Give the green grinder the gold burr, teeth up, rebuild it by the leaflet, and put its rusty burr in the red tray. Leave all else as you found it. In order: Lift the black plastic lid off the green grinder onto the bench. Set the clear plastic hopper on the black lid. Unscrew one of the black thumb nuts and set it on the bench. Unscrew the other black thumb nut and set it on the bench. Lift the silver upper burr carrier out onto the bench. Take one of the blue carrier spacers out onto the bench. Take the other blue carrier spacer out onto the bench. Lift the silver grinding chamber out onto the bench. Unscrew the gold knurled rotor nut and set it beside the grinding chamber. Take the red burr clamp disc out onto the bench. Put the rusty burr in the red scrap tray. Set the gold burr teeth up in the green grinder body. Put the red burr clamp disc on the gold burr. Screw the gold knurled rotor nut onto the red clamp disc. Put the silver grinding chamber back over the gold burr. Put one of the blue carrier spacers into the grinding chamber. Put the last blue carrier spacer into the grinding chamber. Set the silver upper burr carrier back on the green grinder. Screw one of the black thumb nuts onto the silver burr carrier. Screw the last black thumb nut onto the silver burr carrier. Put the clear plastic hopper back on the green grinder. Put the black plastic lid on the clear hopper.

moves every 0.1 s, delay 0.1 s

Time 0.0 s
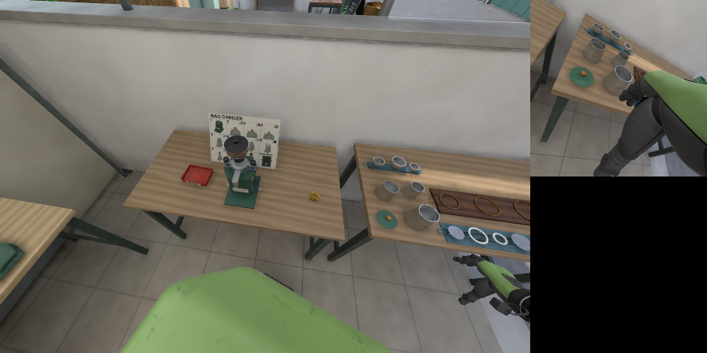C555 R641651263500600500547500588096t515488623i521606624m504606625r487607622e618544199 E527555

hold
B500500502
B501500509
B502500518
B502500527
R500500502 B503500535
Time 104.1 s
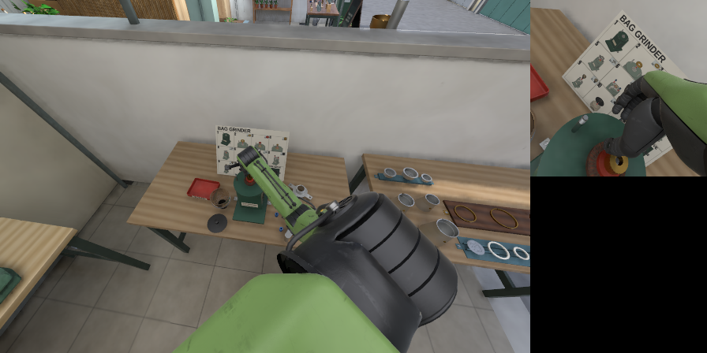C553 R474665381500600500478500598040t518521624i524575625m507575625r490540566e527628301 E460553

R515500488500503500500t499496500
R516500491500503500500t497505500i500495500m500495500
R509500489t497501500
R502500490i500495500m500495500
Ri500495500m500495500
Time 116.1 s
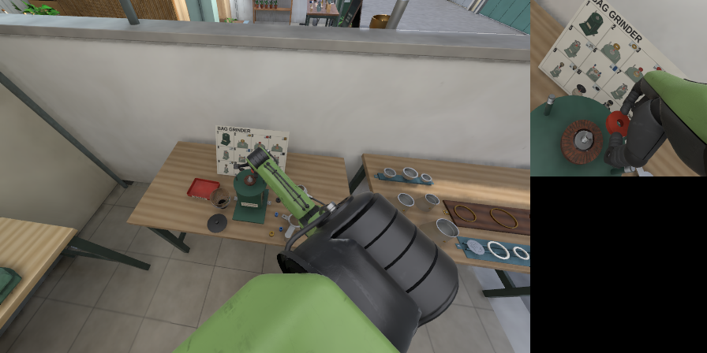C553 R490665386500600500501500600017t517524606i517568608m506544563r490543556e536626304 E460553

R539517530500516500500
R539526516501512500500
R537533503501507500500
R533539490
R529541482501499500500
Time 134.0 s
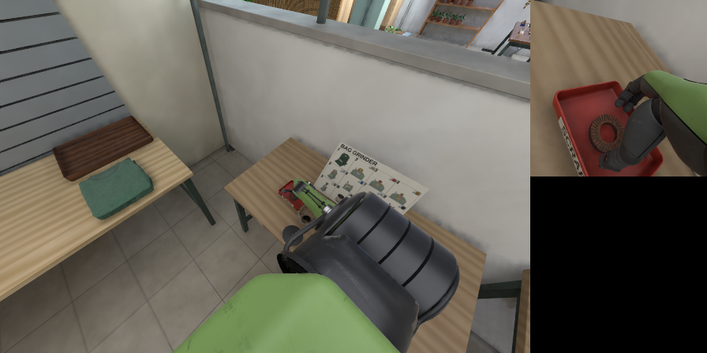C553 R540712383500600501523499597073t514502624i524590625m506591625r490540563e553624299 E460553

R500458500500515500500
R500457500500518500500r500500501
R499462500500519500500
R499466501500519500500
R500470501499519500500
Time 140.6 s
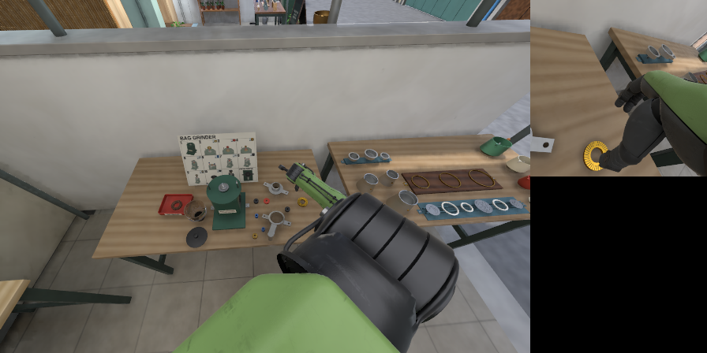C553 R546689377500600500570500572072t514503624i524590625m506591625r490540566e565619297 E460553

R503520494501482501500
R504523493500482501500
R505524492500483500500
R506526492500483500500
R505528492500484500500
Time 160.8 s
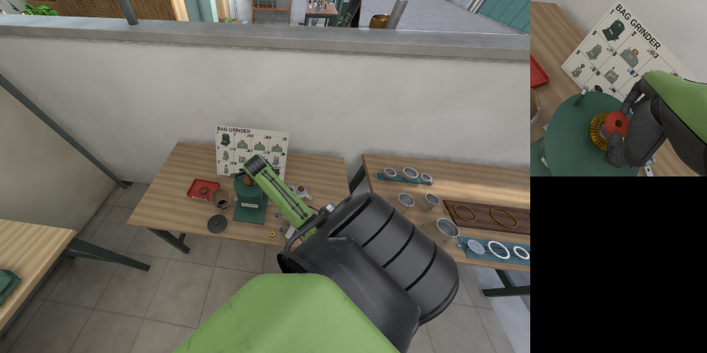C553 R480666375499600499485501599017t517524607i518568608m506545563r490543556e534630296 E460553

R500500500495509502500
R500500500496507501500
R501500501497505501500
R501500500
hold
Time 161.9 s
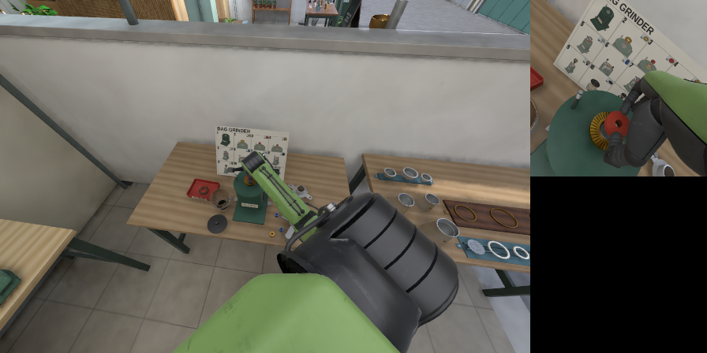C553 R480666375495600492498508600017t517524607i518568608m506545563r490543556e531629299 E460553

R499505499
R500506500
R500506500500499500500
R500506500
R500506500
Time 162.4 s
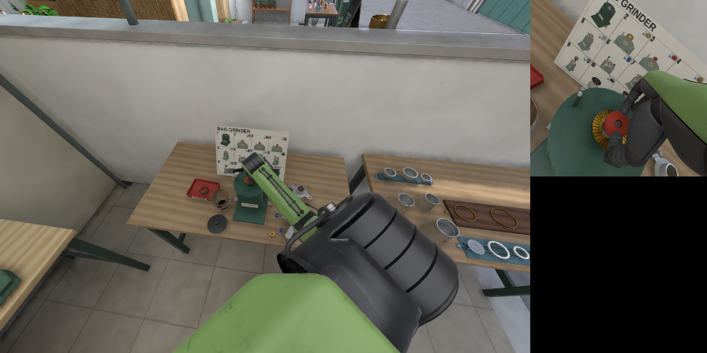C553 R480669375495600491497508600017t517524607i518568608m506545563r490543556e531629298 E460553

R500506500500499500500
R500506500
R500505500
R500504500
hold
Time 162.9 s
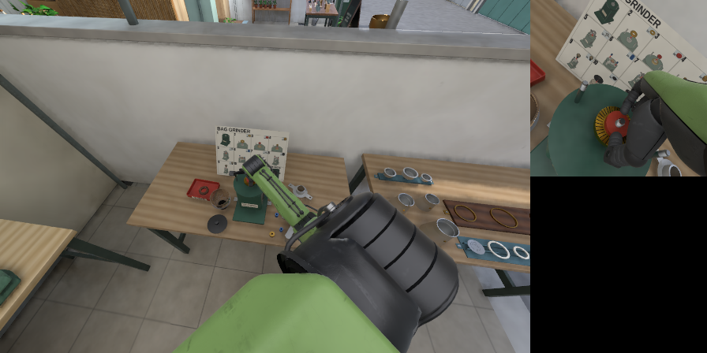C553 R480672375495600491496508600017t517524606i518568608m506545563r490543556e531630297 E460553

R500502500
hold
hold
R500500500
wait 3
R500500500
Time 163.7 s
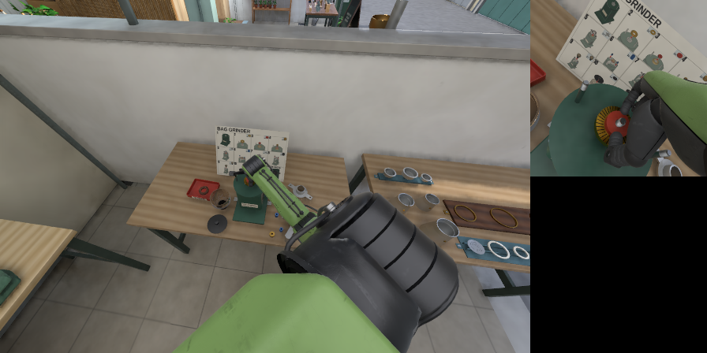C553 R480672374495600491496509600017t517525606i518568608m506545563r490543556e531630297 E460553

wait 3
R500501500t500502499i500496498
Rt500501500i500498500
Rt500499500i500501500
Rt500497500i500502500
R500500500t500496501i500504500
R500498500t500495500i500505500
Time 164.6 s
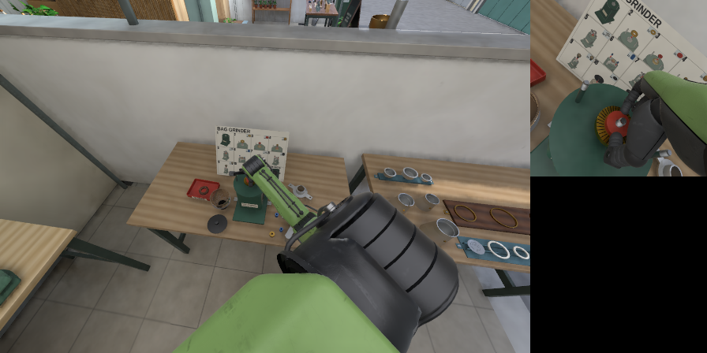C553 R480672374495600491496509600020t517523606i517570608m506545563r490543556e531630297 E460553

R500493500t499495500i499507500m500499505r500499504
R500488500500501500500i499504500m500499506r500499505
R500485500500502500500m500500506r500500506
R500486500500502500500m500500506r500499506
R500492500m500500505
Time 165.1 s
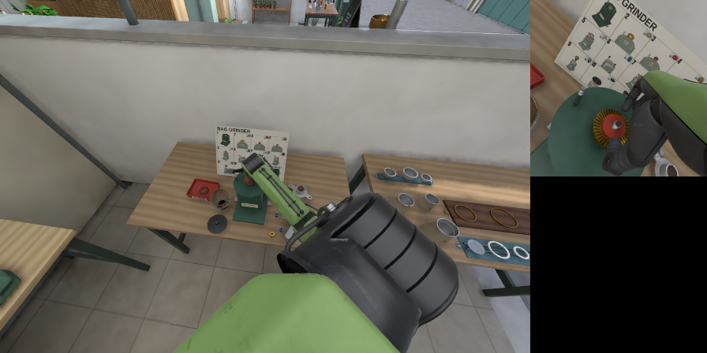C553 R480667374495600492498508600029t516517607i516577608m506544569r490542562e531629298 E460553

Rr500499503
Rm500500502
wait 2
Rt501499504i500503505m500500504
Rt503491512i501512514m499504522
Rt500482516i504522516m499527543
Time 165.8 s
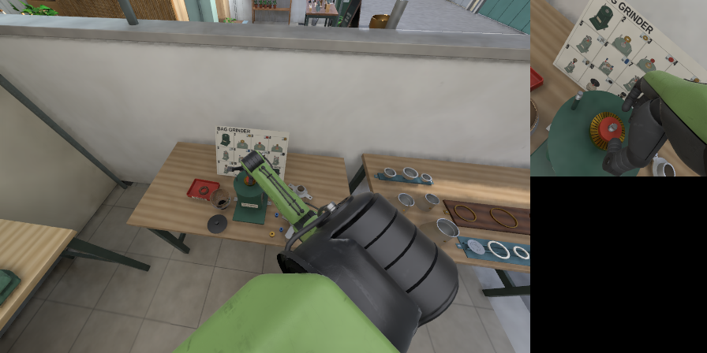C553 R480666374495600492498508600031t517516609i516579612m506544577r490540566e531629299 E460553

Rt498475511i505522509m500552543
Rt498482504i506511502m501554525
Rt499490500i504506499m501536506
Rt499496499m501516500
Rt499498500
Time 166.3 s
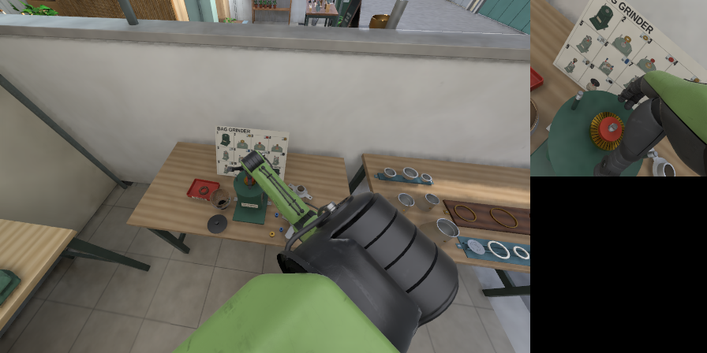C553 R480666374495600492498508600096t516489623i523605624m506603625r490540566e531629299 E460553

hold
hold
hold
hold
R510499498500504500500t500504501i500492501m500496500
R522498495500508500500t500511501i500484501m500488500
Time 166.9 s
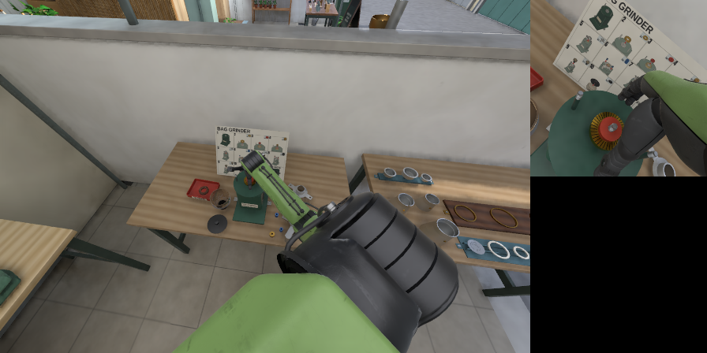C553 R482666374495600492501508600096t515489623i523603625m506606625r490540566e533629298 E460553

R535499490501511499500t500515501i500485501m500488500
R543501486501513499500t500513500i500487500m500488500
R544506480501513499500t500512500i500487500m500488500
R541512476501509499500t500513500i500488500m500488500
R532519471501500499500t500512500i500495500m500488500
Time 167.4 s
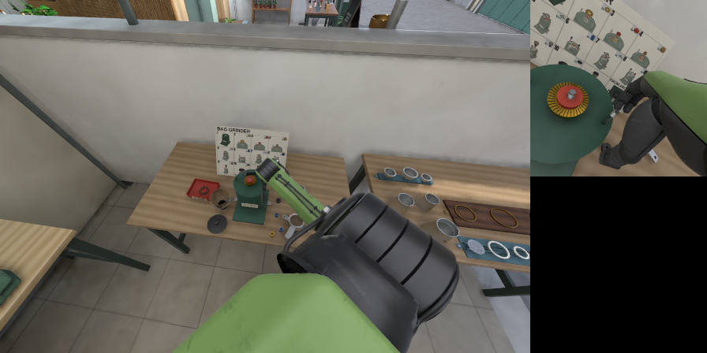C553 R502668365495600495521506598057t515510624i523579625m506585625r490540566e553627291 E460553

R523524469501492499500t500504500i500496500m500495500
R514526470501486499500t500503500m500495500
R506526473501483499500t500499500i500499500m500499500
R500526475501483499500t500505500i500498500m500497500r500500499
R497526476501483499500t500501500i500499500m500499500r500500501
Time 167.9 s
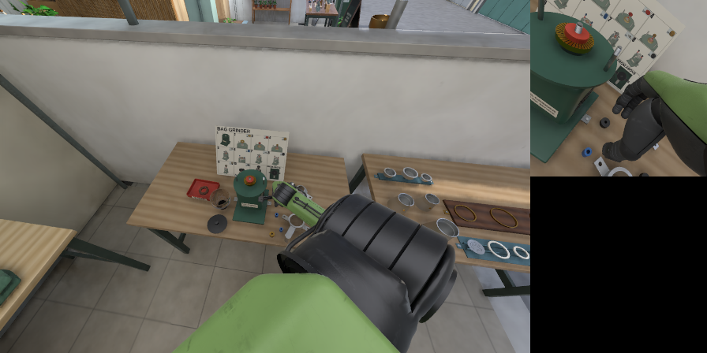C553 R509681350498600496497504600045t515517624i523576625m506577625r490540565e566625277 E460553

R495527475501483500500t500505500i500497500m500497500r500500499
R495529472501483500500t499500500i500501500m500499500r500500501
R495532469501483500500i500501500
R494535467501483500500t500499500
R494536467502485500500
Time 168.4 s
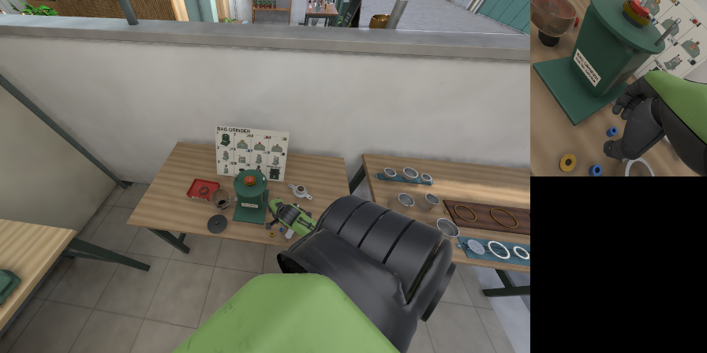C553 R507698335500600498466502594042t515519625i523575625m506575625r490540566e565627263 E460553

R495535470502488500500
R496530479501492500500
R497522490
R499512497500499500500
hold
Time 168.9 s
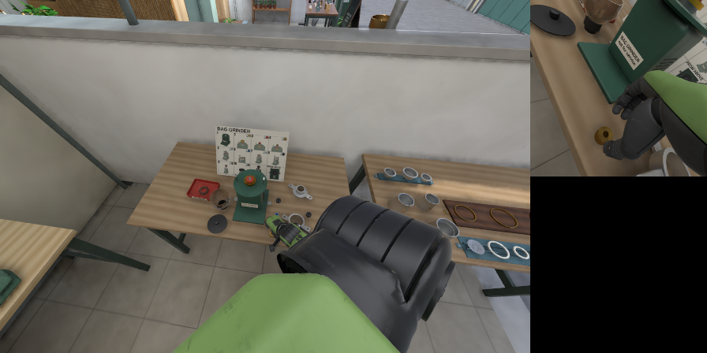C553 R505712326500600500454500589042t515519625i523575625m506575625r490540566e560629256 E460553

hold
hold
R500508498
R500517498500499500500t500505500i500496500m500496500
R499518499i500495500m500495500
R499515500t500505500i500495500m500495500
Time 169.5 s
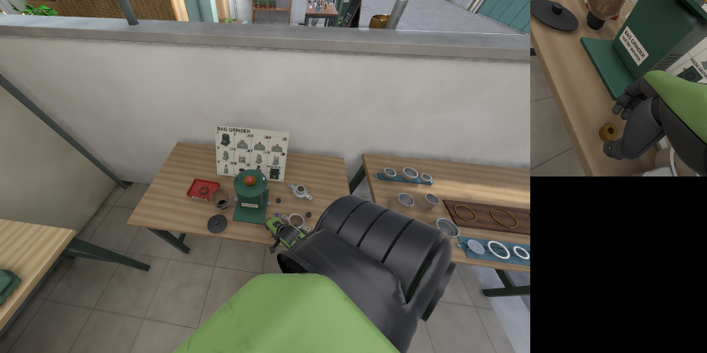C553 R506716326500600500453500588037t515521625i523573625m506573625r490540566e557630256 E460553

R500509500t500505500i500495500m500495500
Rt500504500i500495500m500495500
Rt500505500i500495500m500495500
Rt500505500i500495500m500495500
Rt500505500i500495500m500495500
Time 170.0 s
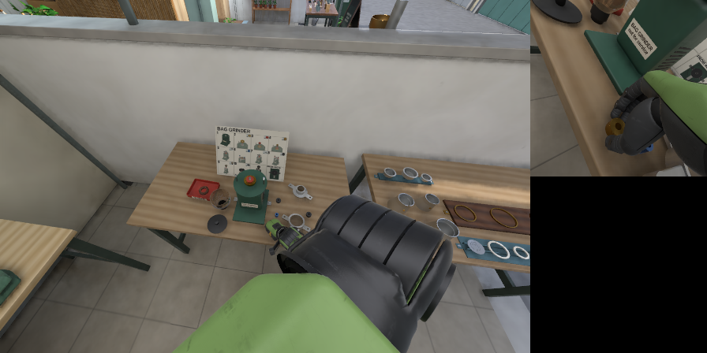C553 R505719326500600500453500588022t515528625i523565625m506566625r490540566e556631257 E460553

Rt499500500i500495500m500499500
Rt500503499i500499500m500498499
Rt501509497i500497499m500496498r500500498
Rt501515496i499496498m500494498r500500497
Rt501511497r500500497
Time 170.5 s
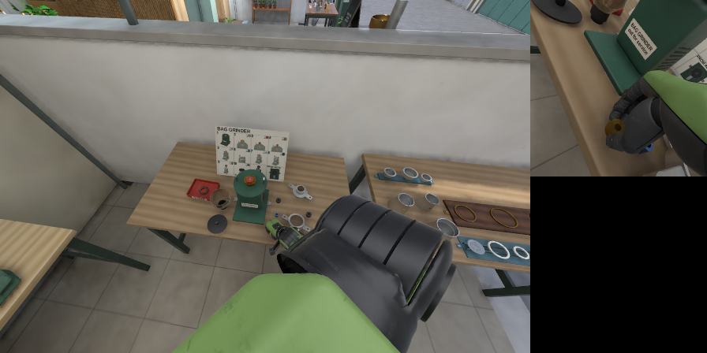C553 R505719326500600500453500588018t515530624i524562626m506564625r490540565e556631257 E460553

R500498500r500500497
R499489501r500500497
R498478503500501500500r500500497
R495467508500502500500
R492459514500503500500t501511497r500501497
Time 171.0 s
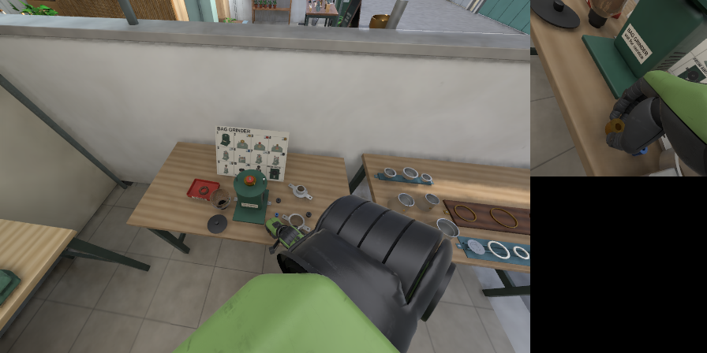C553 R505713326500600500454501589018t515530624i524562625m507564626r490541560e559629257 E460553

R490455518500504500500t501512496i499495498m499493497
R490454519500505500500t501513496i499494498r500501497
R489455519500506501500t501514496m500492497
R489455519500507501500r500501498
R488456520500507500500
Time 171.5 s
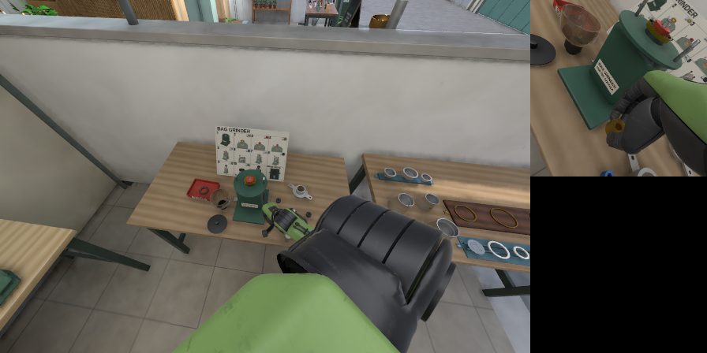C553 R500689336499600500462500593017t516531624i523562625m506564625r490542556e562628264 E460553

R487457523500508500500
R485461526500508500500
R483465530500508500500
R481470535500507500500
R479474538500506500500
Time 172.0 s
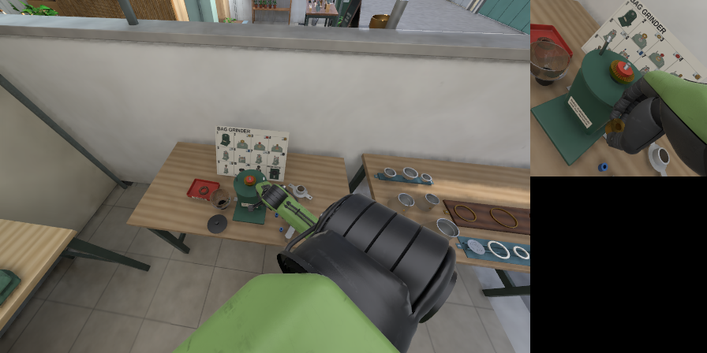C553 R492668350499600500476499597017t516531624i523562625m507564625r490543556e551631279 E460553

R478479540500505500500
R478482540500503500500
R481487535500502500500
R485492528
R491501518
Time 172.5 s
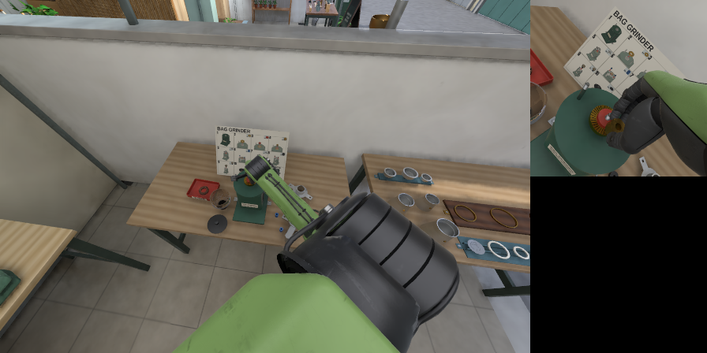C553 R481659370500600500483500599017t516531624i523562625m507564625r490543556e535630296 E460553

R496508509501499500500
R499507503
hold
R500500500
hold
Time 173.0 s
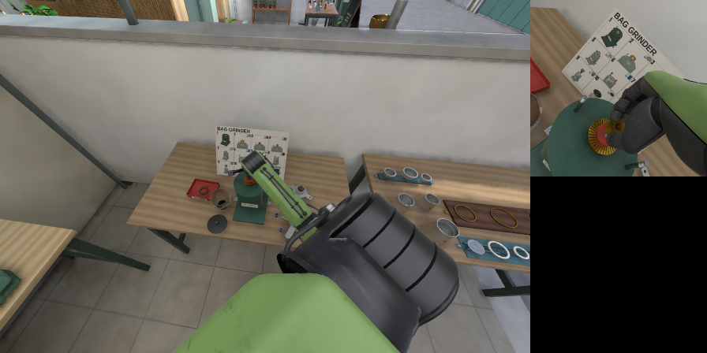C553 R479661374499600500482500598017t516531624i523562625m507564625r490543556e533630297 E460553

R500500500500499500500
R500500499501497499500
R500502498501496498500
R500504499501496498500
R500505500
R500505500
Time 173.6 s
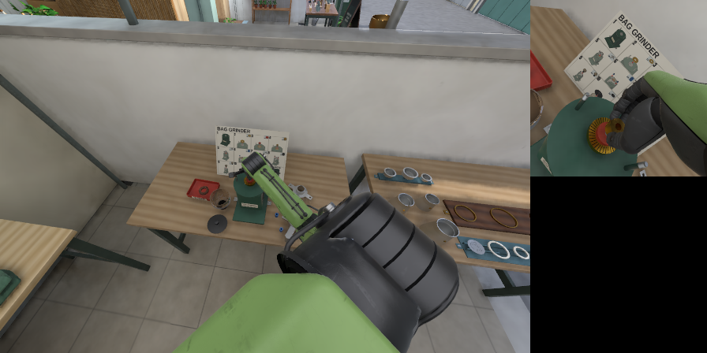C553 R479662374502600502477499597017t516531624i523562625m507564625r490543556e533630296 E460553

R500505499
R500505499
R499503500500500500500
R499501500
hold
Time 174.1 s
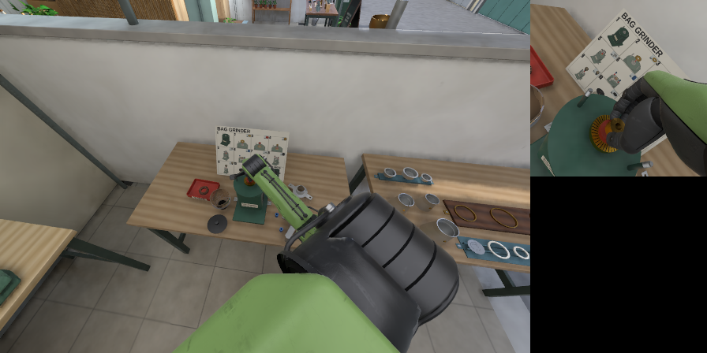C553 R479664374502600501477499597017t516531624i523562625m507564625r490543556e533630296 E460553

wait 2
Rt501510497i500495499m499494497
Rt500503499i500498499m500498499
R500500500t500499500i500501500m500501500
R500500501t500498500i499503500m500502500
R500501506499503501500t500497500i500504500m500503500
R498501512499505501500t500496500i500504500m500504500
R491501513499501501500t500491500i500510500m500510500r500499505
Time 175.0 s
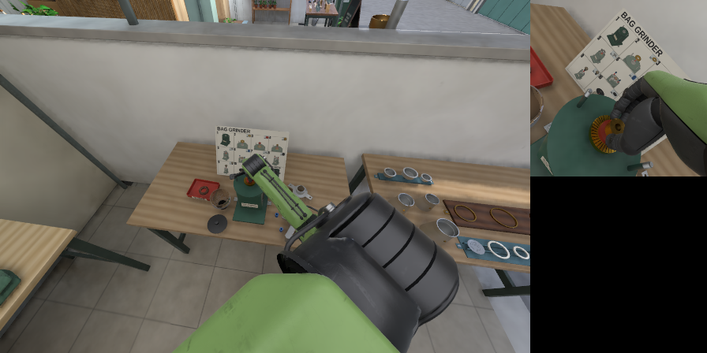C553 R479664376501600501480500598027t516524625i524566625m507567625r490543556e532630298 E460553

R484501511500497500500t499494499m500508500
R486501514500498500500t500498499r500499505
R493500518500501500500t501502499r500499505
R504499518501504500500t500506500r500499505
R514499516501506500500t498509500
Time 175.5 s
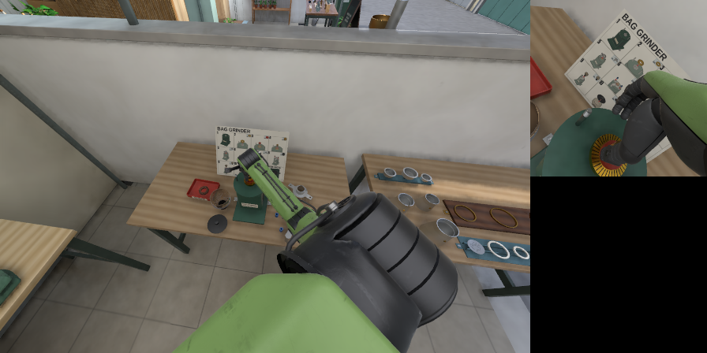C553 R474665383500600499480501598050t518510624i523575625m507575625r490541563e526627303 E460553

R520500508501506500500t495510500
R522501499500505500500t490508499r500500501
R518503488t488501500
R509503480t491495500
R496502479500496499500t494492501
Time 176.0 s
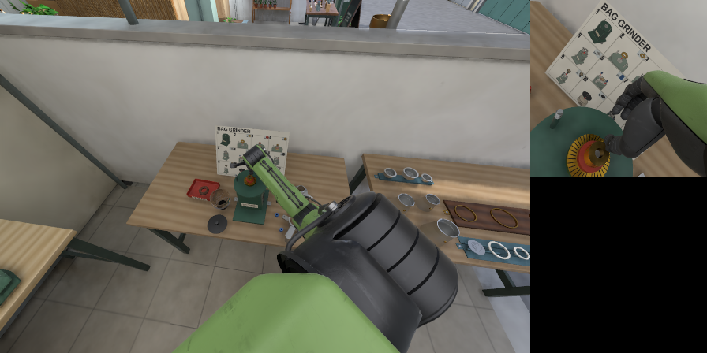C553 R482665383500600500489500599034t513527623i523575625m507575625r490540566e532628300 E460553

R486500484500493499500t498492501
R480500494500493500500t502495501
R480500504500494500500t505497501
R485500512t507501500
R493500518500500500500t508506500
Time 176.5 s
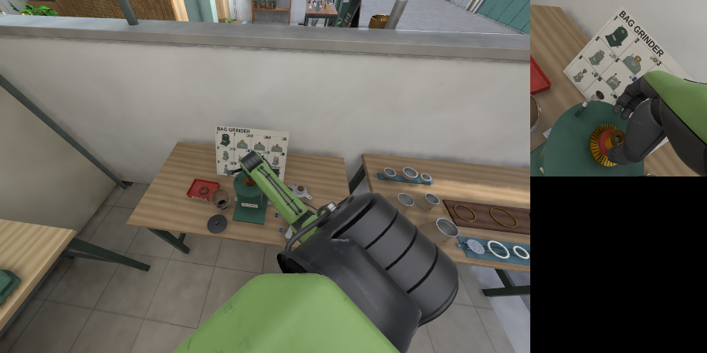C553 R475665379500600500478500598050t509510624i523575625m507575625r490540566e527629300 E460553

R503500519500504500500t505510500
R513500517501506500500t501513500
R520500509501507500500t497512499
R523501498500506500500t492508499
R518502488t491501499
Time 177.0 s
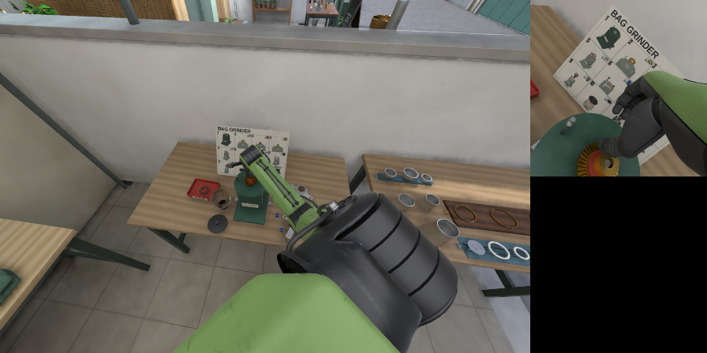C553 R479665385500600500487500599036t522525624i523575625m507575625r490540566e531627303 E460553

R509502481500500499500t492496500
R497502480500496499500t495491501
R486501484500493500500t498488502
R480501493500493500500t502488502
R479500502500494500500t507492502
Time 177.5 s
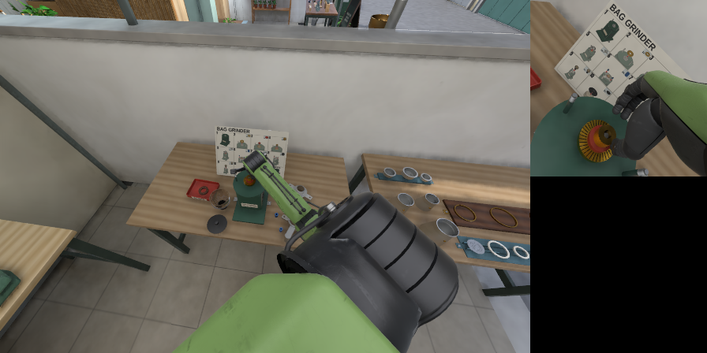C553 R479665378500600500482500598042t506519623i523575625m507575625r490540566e530629299 E460553

R484500512t510498501
R493500518500501500500t509504501
R504500519500504500500t506508500
R514500516500507500500t502510500
R520500508500507500500t497510499
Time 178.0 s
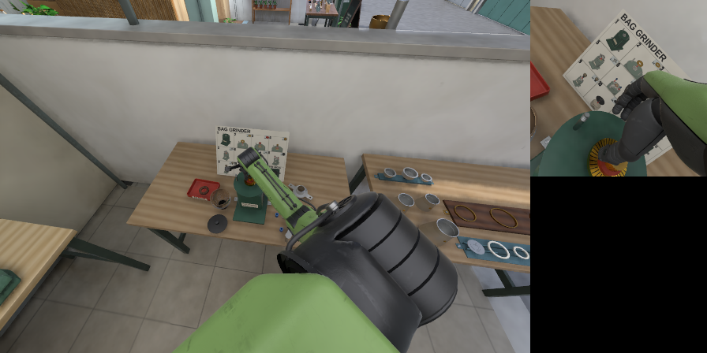C553 R475665384500600500482500598049t522512625i523575625m507575625r490540566e527627304 E460553

R522501498500506500500t493508499
R518502488t491502500
R511502481500499499500t489496501
R499502480500495499500t491490501
R487503482500493500500t495484502
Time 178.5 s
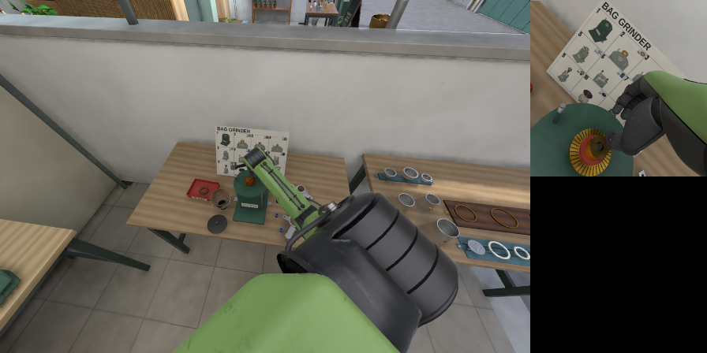C553 R482665381500600500487500599029t513531622i523575625m507575625r490540566e532628299 E460553

R480502491500493500500t500485502
R478500502500494500500t506489502
R481500513t508496501
R488500520t509502500
R503500522500504500500t507508500
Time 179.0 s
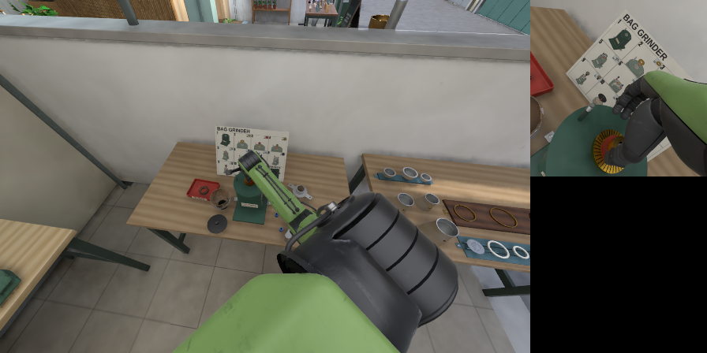C553 R473665381500600500478500597053t513507625i523575625m507575625r490540566e525628302 E460553

R517500519500508500500t502510500
R525500508500509500500t500507500
R526500495500508500500t497505499
R518501484500503500500t496501499
R506501478500498500500t496498500
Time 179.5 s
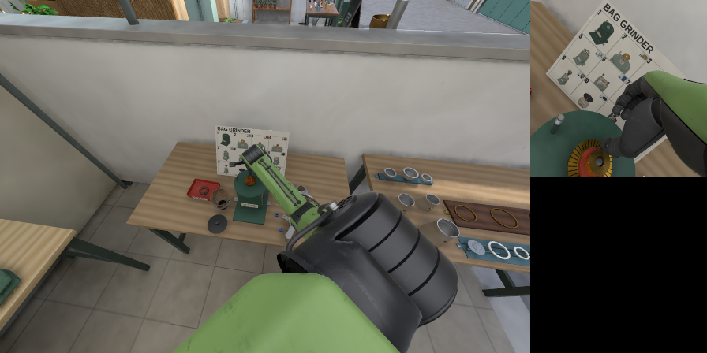C553 R482665385500600500490500600037t518523624i523575625m507575625r490540566e532627302 E460553

R494501479500494499500t497493501
R486501481500493500500t499488502
R488499484500494500500t503491501
R495499485
R500500491500499500500t503500500
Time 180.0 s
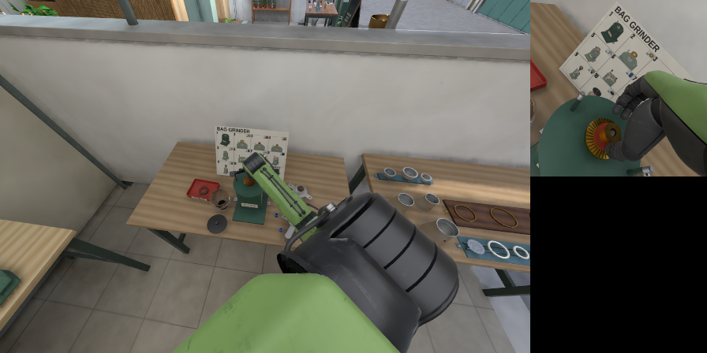C553 R479665376500600500481500598044t514516624i523575625m507575625r490540566e533630297 E460553

Rt501502500
Rt500503500
hold
hold
hold
